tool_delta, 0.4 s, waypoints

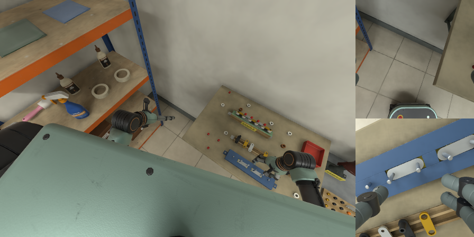R 450 752 89, -2 100 1, -56 -1 83, 60, tips 0 -39 145, 12 38 147, -12 38 147. L -97 591 323, 34 78 53, 93 -20 -30, 126, tips 0 75 145, 12 -74 147, -12 -74 147. Base. Camera 1687, 0 89 46, 100 0 0

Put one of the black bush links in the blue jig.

R485560496501499553501t500499500i500501500m500501500 L500499500500500500500 B500500500
